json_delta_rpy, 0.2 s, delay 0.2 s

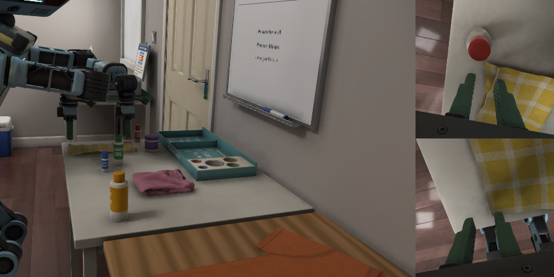R 311 105 823, -2 -3 -100, 5 -100 3, 26. L 533 118 824, 1 -5 -100, 5 -100 5, 26. Base. Camera 328 -1443 1248, 33 91 -26, 94 -32 7

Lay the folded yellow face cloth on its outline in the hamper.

{"right": {"position": {"x": 0.8, "y": -14.4, "z": 19.5}, "rotation": {"roll": 0.0, "pitch": 0.0, "yaw": -0.2}, "grip": 0.27}, "left": {"position": {"x": -2.6, "y": -5.6, "z": 18.3}, "rotation": {"roll": -0.2, "pitch": -0.2, "yaw": 0.1}, "grip": 0.26}}
